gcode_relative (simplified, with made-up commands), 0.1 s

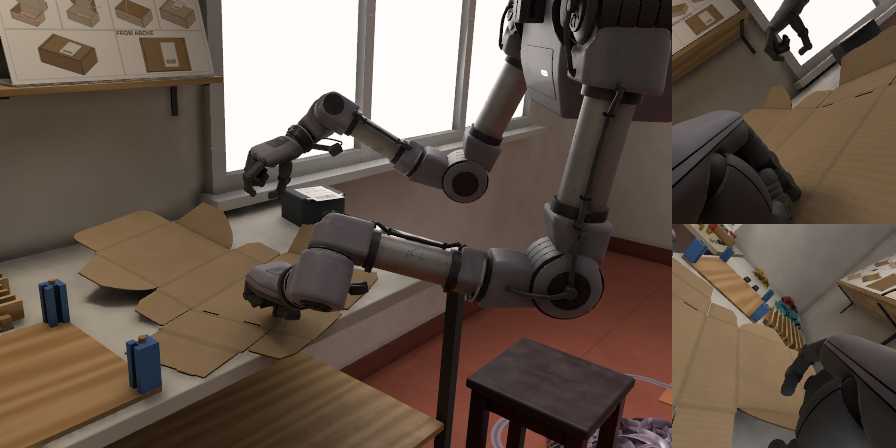R 569 -211 120, 32 11 -94, 65 70 30, 24, tips 15 19 109, 23 73 109, 5 44 74, -11 40 66, -27 38 59. L 479 98 12, 26 -37 -89, -53 72 -45, 0, tips 21 -44 81, 21 -50 125, 5 -43 75, -11 -40 66, -27 -38 59. Base. Camera 303 1026 472, 8 -95 -31, -100 -9 3

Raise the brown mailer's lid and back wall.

T1 G91 G1 X-6.5 Y-5.1 Z-4.9 A1.8 B1.8 C-2.9 S24.5
